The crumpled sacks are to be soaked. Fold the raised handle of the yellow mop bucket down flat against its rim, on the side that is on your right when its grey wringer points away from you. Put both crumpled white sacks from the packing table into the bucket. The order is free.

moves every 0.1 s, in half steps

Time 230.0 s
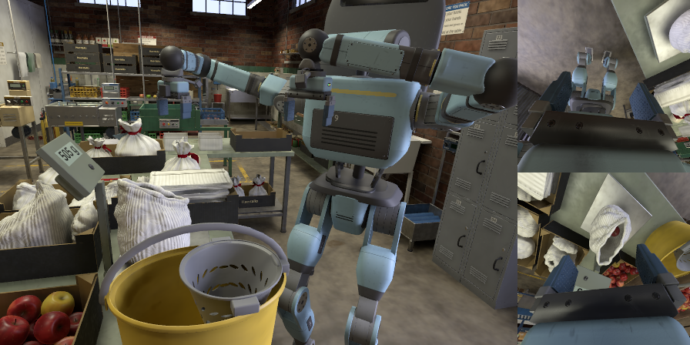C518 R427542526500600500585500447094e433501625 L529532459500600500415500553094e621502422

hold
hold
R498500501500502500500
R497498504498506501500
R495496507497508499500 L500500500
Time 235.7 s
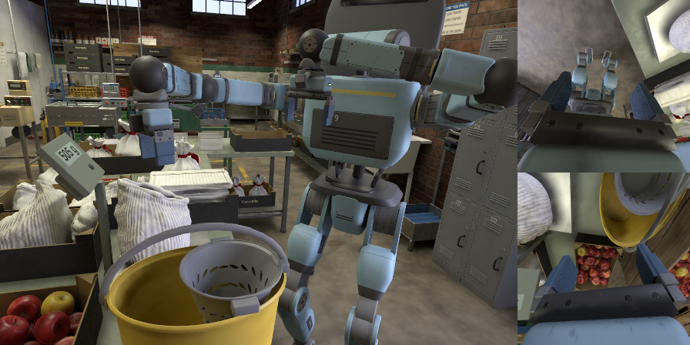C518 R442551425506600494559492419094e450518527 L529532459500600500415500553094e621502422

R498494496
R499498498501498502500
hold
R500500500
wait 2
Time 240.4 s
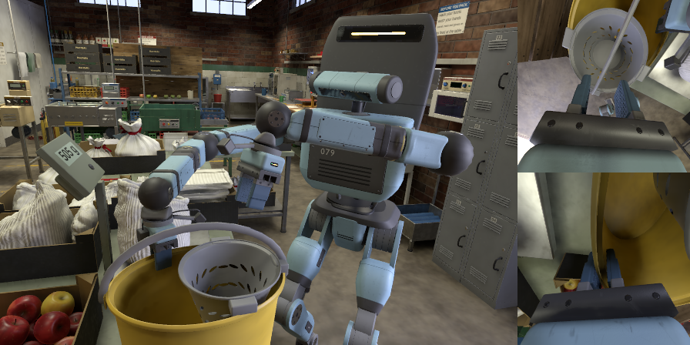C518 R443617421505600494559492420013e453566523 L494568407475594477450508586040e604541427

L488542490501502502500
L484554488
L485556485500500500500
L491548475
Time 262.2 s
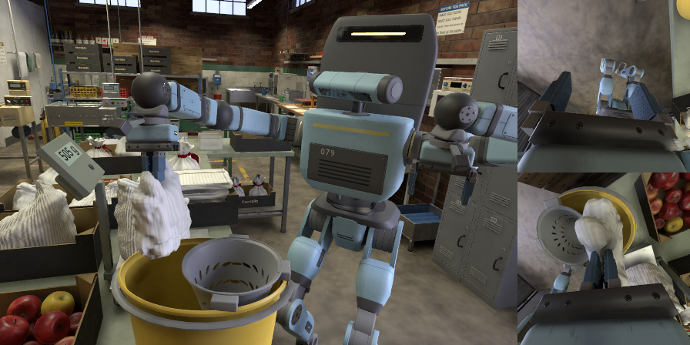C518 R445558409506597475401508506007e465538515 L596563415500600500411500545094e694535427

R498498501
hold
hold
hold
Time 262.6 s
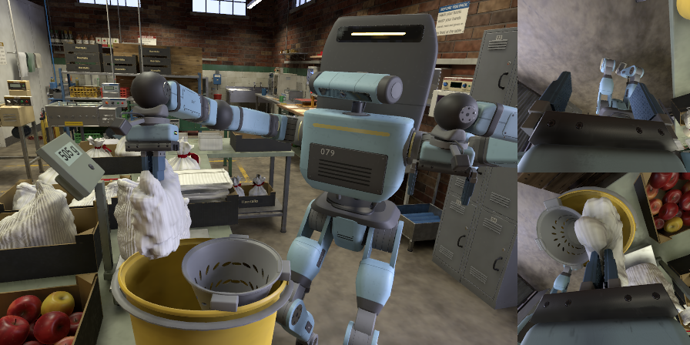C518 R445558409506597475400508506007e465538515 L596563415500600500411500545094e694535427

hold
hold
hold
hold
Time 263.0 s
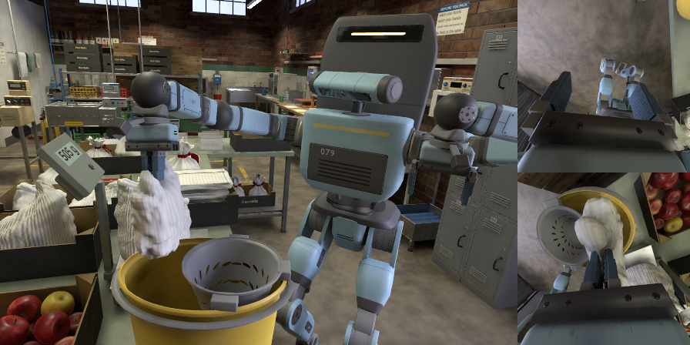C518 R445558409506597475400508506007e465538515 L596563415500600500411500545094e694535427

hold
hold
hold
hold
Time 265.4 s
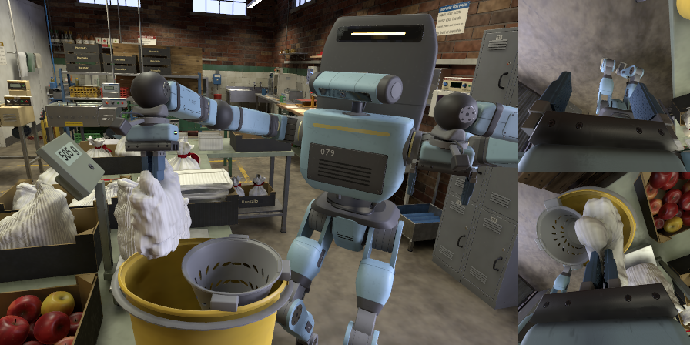C518 R445558409506597475400508506007e465538515 L596563415500600500411500545094e694535427

hold
hold
hold
hold
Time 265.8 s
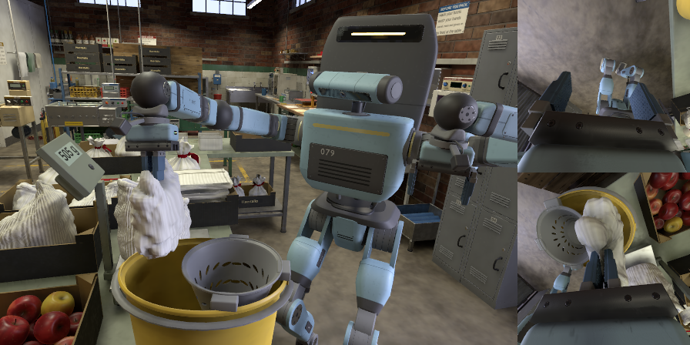C518 R445558409506597475400508506007e465538515 L596563415500600500411500545094e694535427

hold
hold
hold
hold
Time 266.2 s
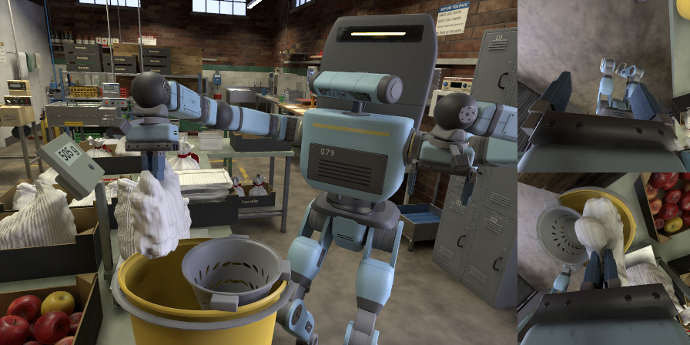C518 R445558409506597475400508506007e465538515 L596563415500600500411500545094e694535427

hold
hold
hold
hold
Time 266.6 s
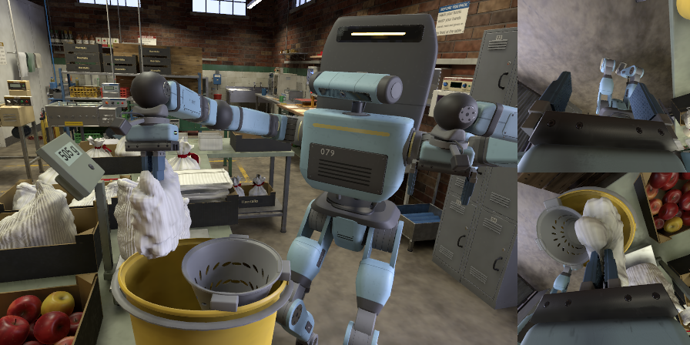C518 R445558409506597475400508506007e465538515 L596563415500600500411500545094e694535427

hold
hold
R500524500
R498548501501500497500
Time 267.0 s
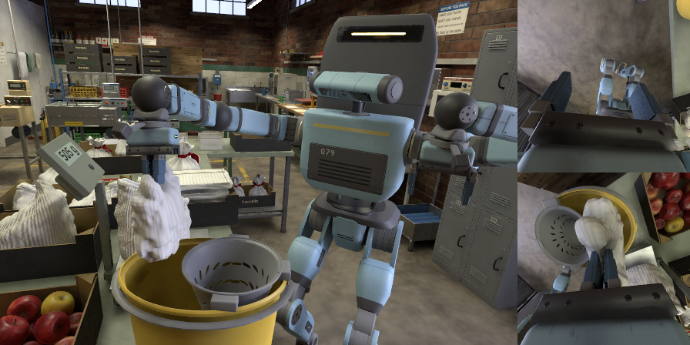C518 R445562409506597475401508506007e464539516 L597563415500600500411500545094e694535427

R496568500500500496500
R497578499500500496500
R497582499500500496500
R499582498500500496500
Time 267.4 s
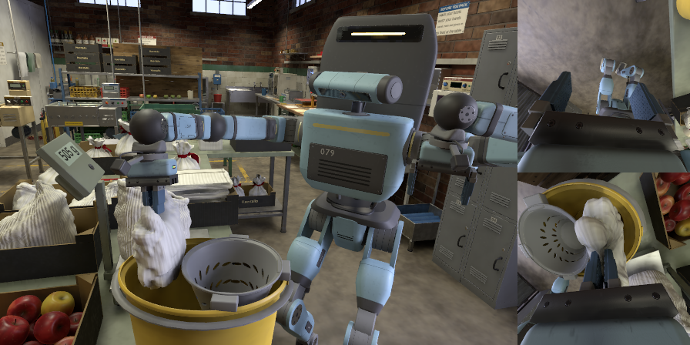C518 R444579409510596475401511506007e459548518 L596563415500600500411500545094e694535427

R500580500500500496500
R500574500499500494500
R503566501500500491500
R504562500500500491500
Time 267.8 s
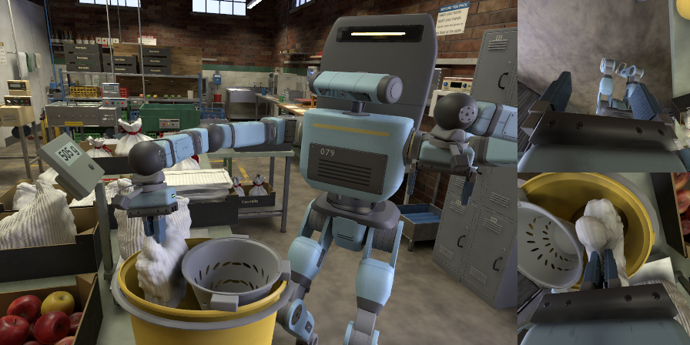C518 R445595409515596475402517506007e457557518 L596563415500600500411500545094e694535427

R504562500500500491500
R506562499499500489500
R509562500499500489500
R509562500498500492500
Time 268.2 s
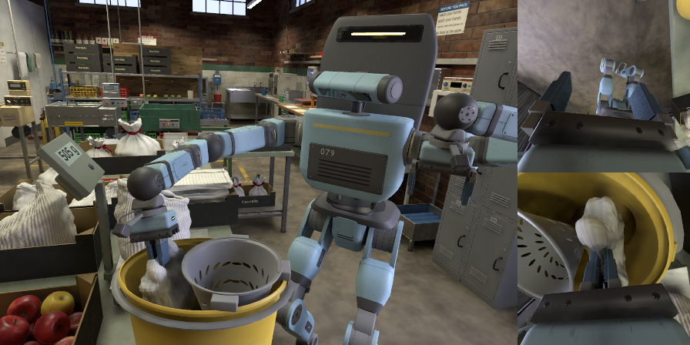C518 R446609409522594475403524506007e457566518 L596563415500600500411500545094e694535427

R512560501499500494500
R515558499499500494500
R518556500500500496500
R516552500500500496500
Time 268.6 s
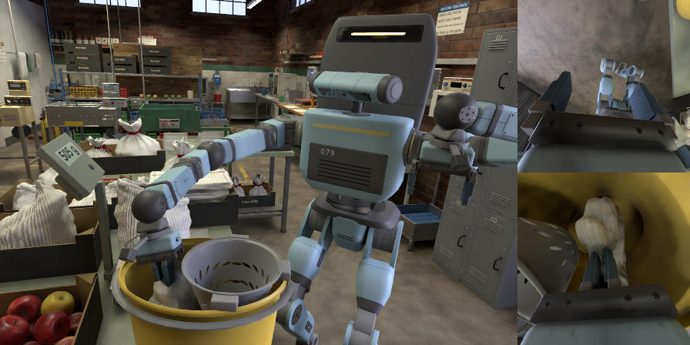C518 R450622409526593474404528506007e458573519 L596563415500600500411500545094e694535427

R517548502
R519546501501500497500
R517544502
R517538502499500498540
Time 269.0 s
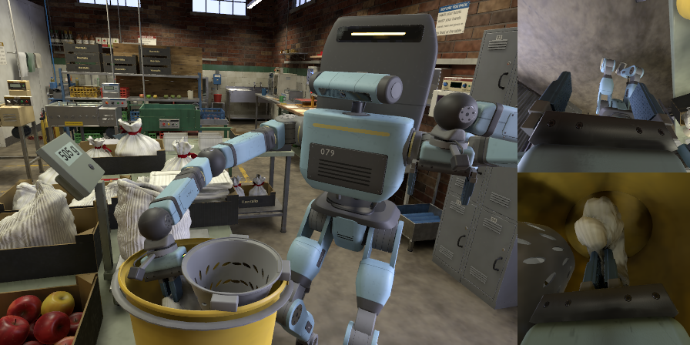C518 R454633409528593474405530506007e459579519 L596563415500600500411500545094e694535427

R508522502499500498540
R501506502500500500540
R500498500500500500540
R500498500500500500531
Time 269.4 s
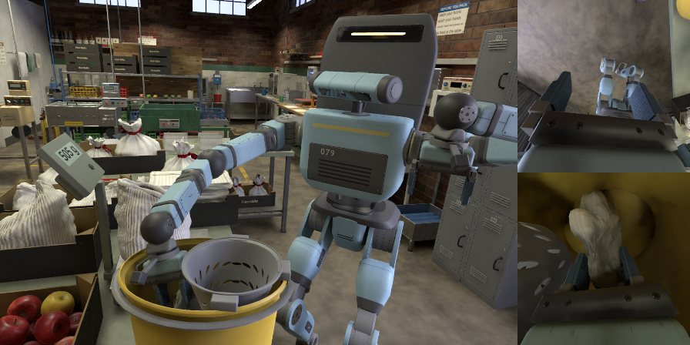C518 R454634409528592474405531506057e459580519 L596563415500600500411500545094e694535427

hold
R500500500
hold
hold
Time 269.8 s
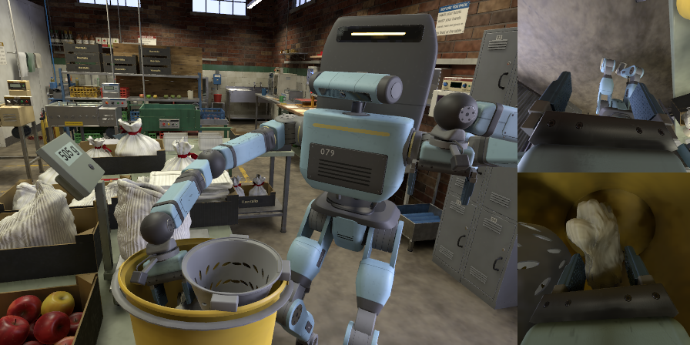C518 R454634409528592474405531506062e459580519 L596563415500600500411500545094e694535427

hold
R490476498
R480450497501500502500
R474430498500500504500
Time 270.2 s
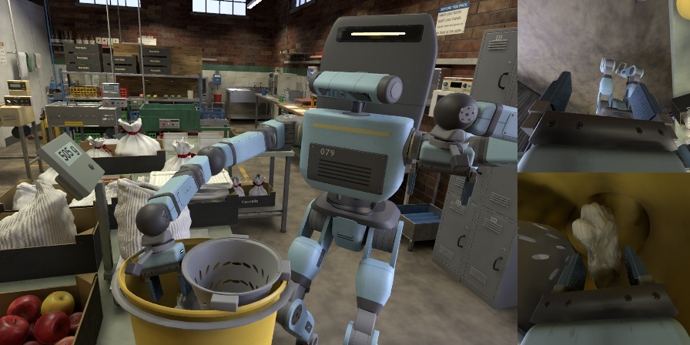C518 R451627409527593474405530506062e458577519 L596563415500600500411500545094e694535427

R475422500500500504500
R475416500500500504500
R479414502499500507500
R482408505501500511500
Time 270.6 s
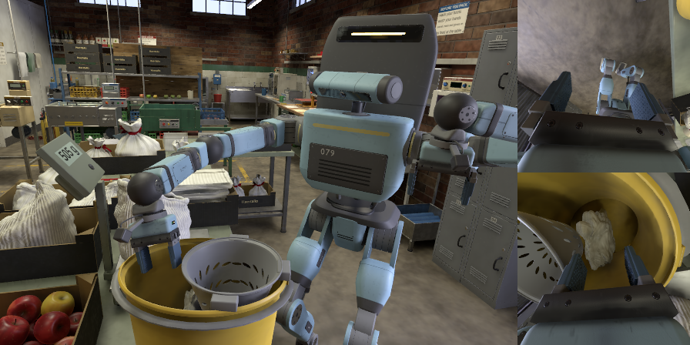C518 R446608409522594474403525506062e457568519 L596563415500600500411500545094e694535427

R486400508502500512500
R487396514502500512500
R484400525501500511500
R477416546500498509500
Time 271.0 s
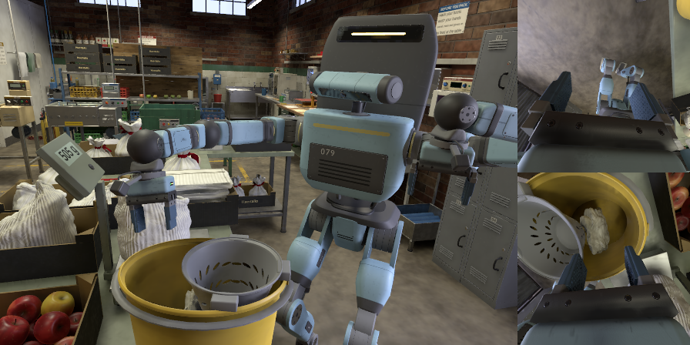C518 R443585414514596475401516506062e454555522 L596563415500600500411500545094e694535427

R467434570499498507500e445462570
R463460588500496504500
R461480598501496502500
R460494600501496502500
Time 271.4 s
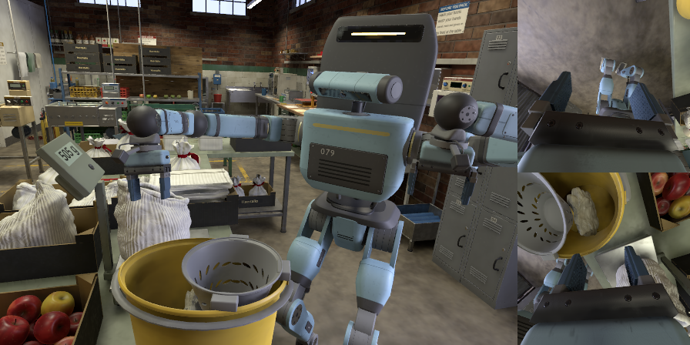C518 R434577433511596475401512504062e440550540 L596563415500600500411500545094e694535427

R460496600
R461496602500496500500
R461494602500496500500
R460494603500496500500
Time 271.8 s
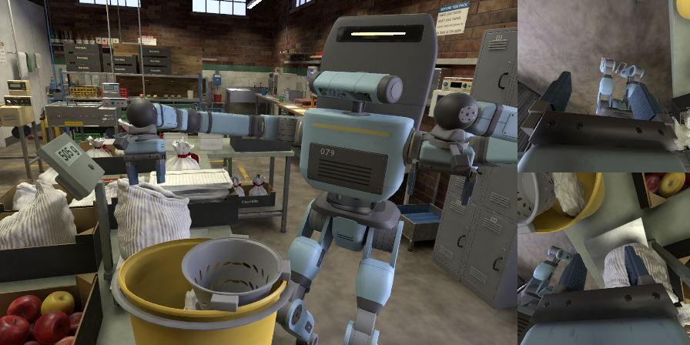C518 R425576456510596475401511501062e430551562 L596563415500600500411500545094e694535427

R460494603501496502500
R461496602501496502500
R460494600500496500500
R460494600502496499500e492502588
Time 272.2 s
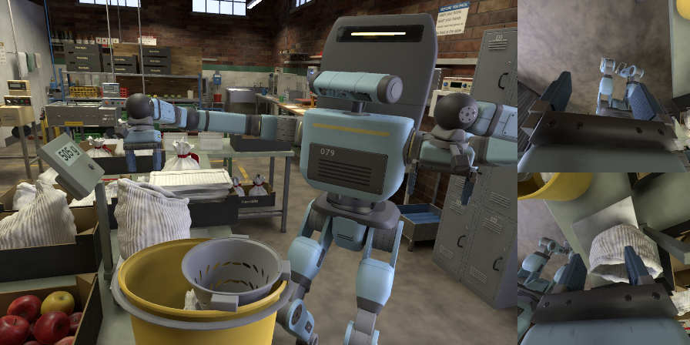C518 R416575478510596475400510498062e425553584 L596563415500600500411500545094e694535427

R460494600503496501500e498500590
R461494602501496502500e501502588
R461496602501496502500
R460494600
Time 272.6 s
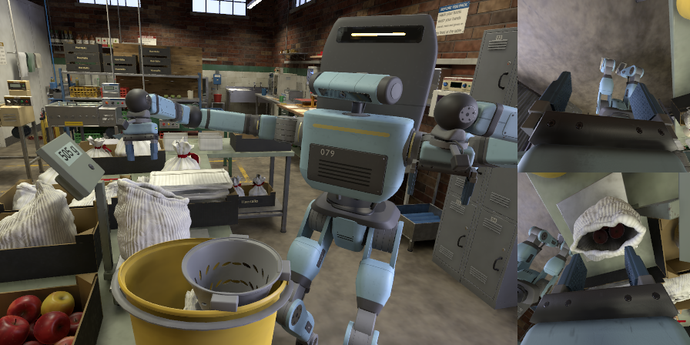C518 R407573501509597476400508495062e425554604 L596563415500600500411500545094e694535427

R460494600500496500500
R460494600501496502500
R462492599501496502500
R462494599
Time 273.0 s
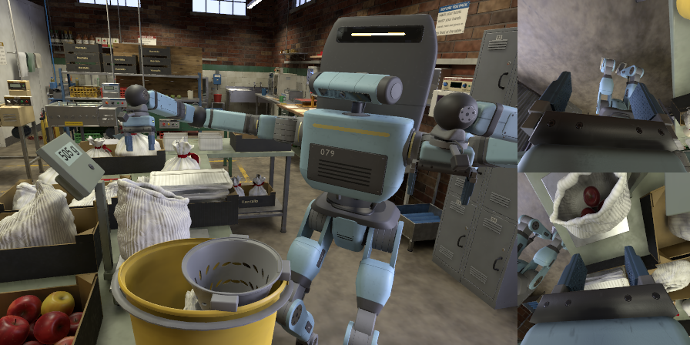C518 R398572524509597476401507493062e428556622 L596563415500600500411500545094e694535427

R460496600501496502500
R460498600
R461502602501496502500
R463506601
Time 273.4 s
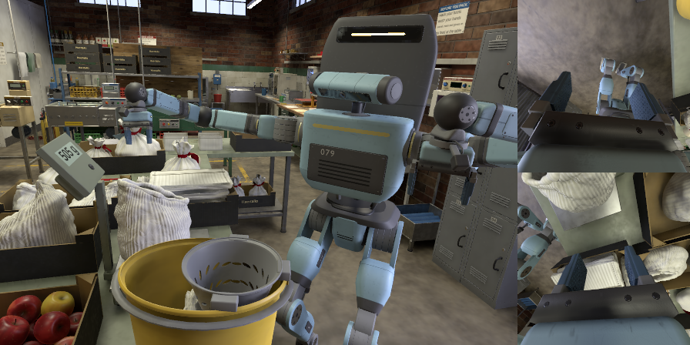C518 R389572546508597476401506490062e434558637 L596563415500600500411500545094e694535427

R463508601499496503500
R465510600
R466514602501496502500
R465518600
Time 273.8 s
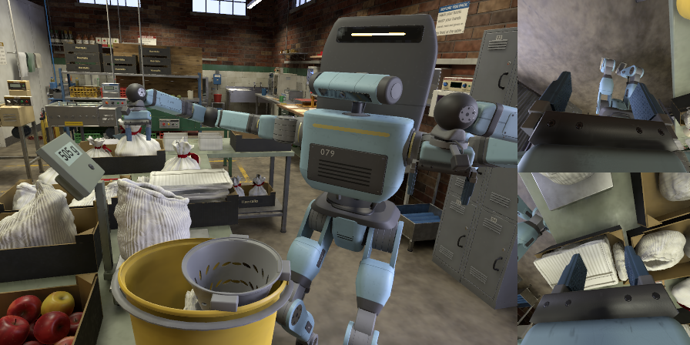C518 R380574569508597476401504487062e440560649 L596563415500600500411500545094e694535427

R467520599501498502500
R467522599501496502500
R467524599e525510534 Le500498500
R467524599501496502500
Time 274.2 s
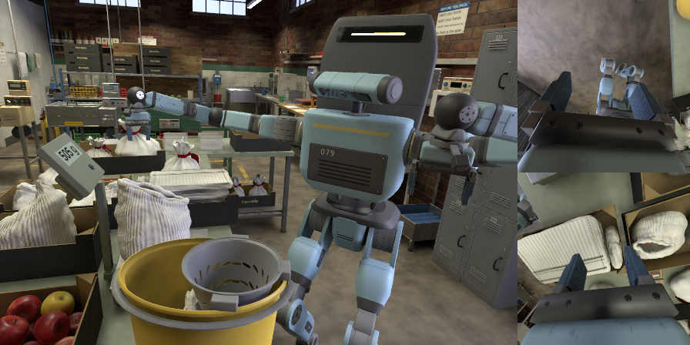C518 R373579591507597476401504484062e446562658 L596563415500600500411500545094e694535427

R467524599499496503500
R467528599
R468536594501496502496
R474558575501494502500
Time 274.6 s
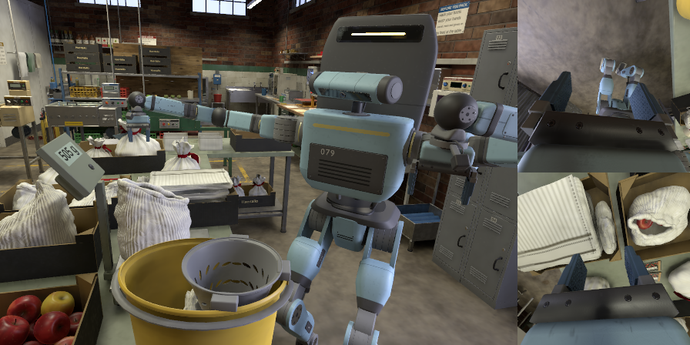C518 R365587613507597476402502481059e451562664 L596563415500600500411500545094e694535427

R479580550499496503500e513506511
R490590515502496504500e508510507
R499586485502496504500
R504568473
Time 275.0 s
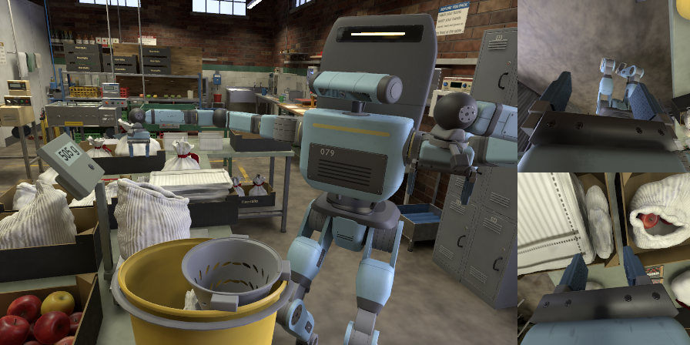C518 R363606614506597477402501478058e452563665 L596563415500600500411500545094e694535427

R506548477500498500500
R504526486
hold
hold
hold
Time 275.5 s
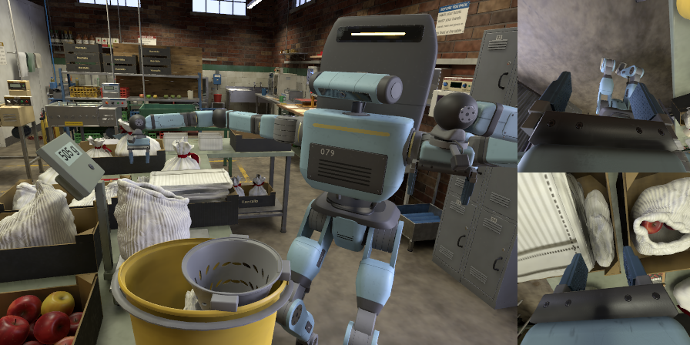C518 R364611612506597477403501477058e452563665 L596563415500600500411500545094e694535427

hold
R502524492
R506548486499500503500
R505560484
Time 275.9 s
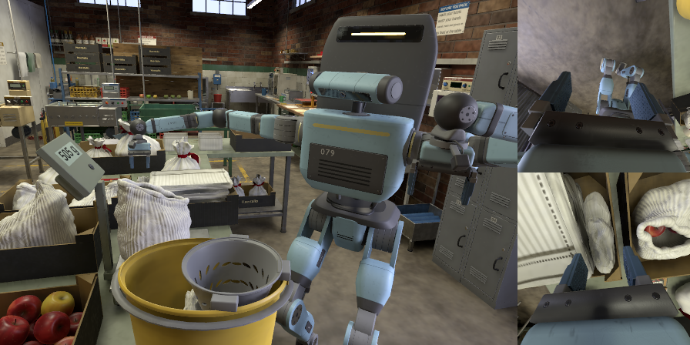C518 R365618610505597476403499477058e452563665 L596563415500600500411500545094e694535427

R504562486
R502556492
R502550495e494506492
R501546497
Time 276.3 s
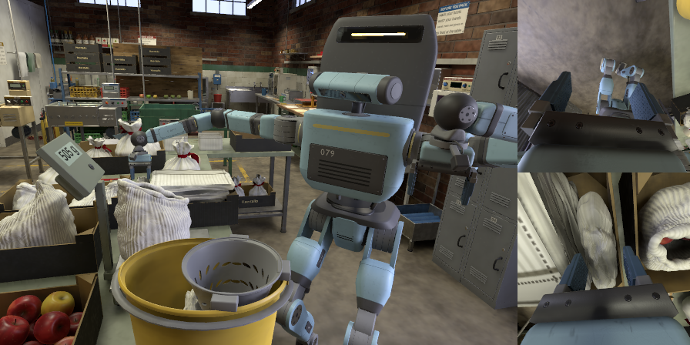C518 R365630608505597476403500477058e450563663 L596563415500600500411500545094e694535427

R500540500
R499524503
hold
hold
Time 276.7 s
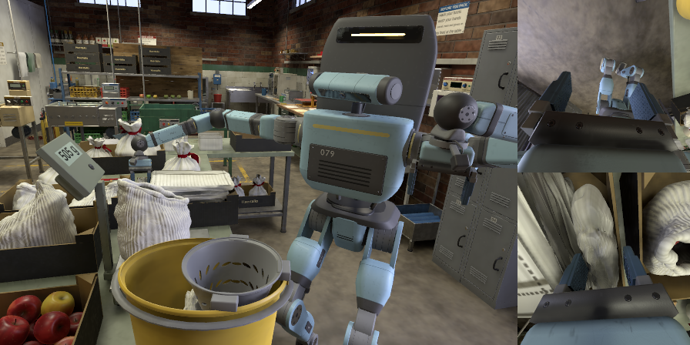C518 R365635608505597476403499477058e449563662 L596563415500600500411500545094e694536427

R501500497500500500460
R499500498500500500460
R500500500500500500460
R500500500500500500490
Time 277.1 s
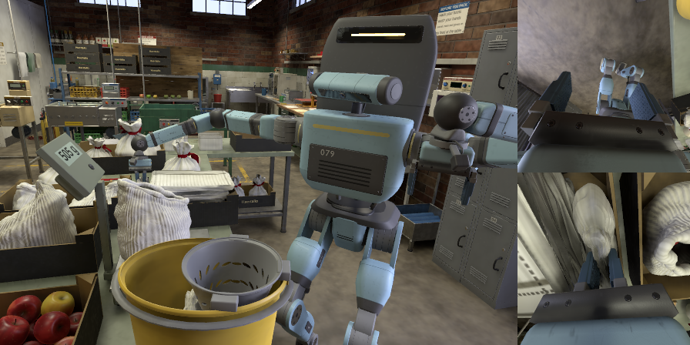C518 R365635608505597476403500477018e449563662 L596563415500600500411500545094e694536427

R500500500500500500491
R500500500500500500491
R500500500500500500490
R500500500500500500493
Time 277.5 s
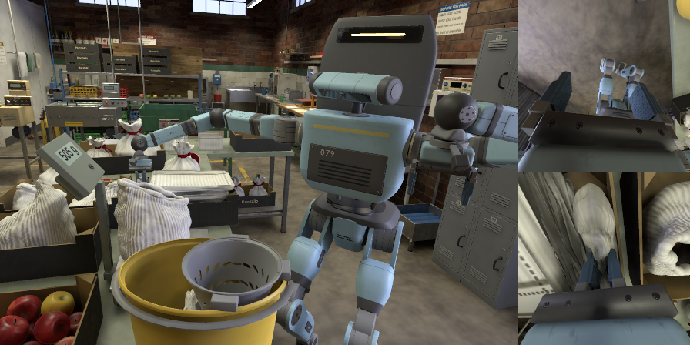C518 R365634608505597476403500477015e449563662 L596563415500600500411500545094e694536427

R500502500500500500492
R500502500500500500492
R500500500500500500494
hold
hold
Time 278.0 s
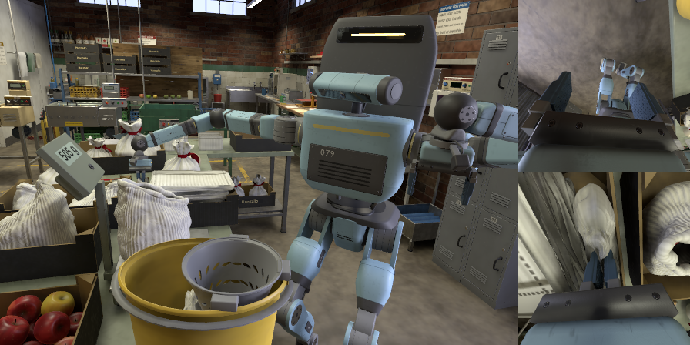C518 R365635608505597476403500477007e449563662 L596563415500600500411500545094e694536427

hold
hold
hold
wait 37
R498480501
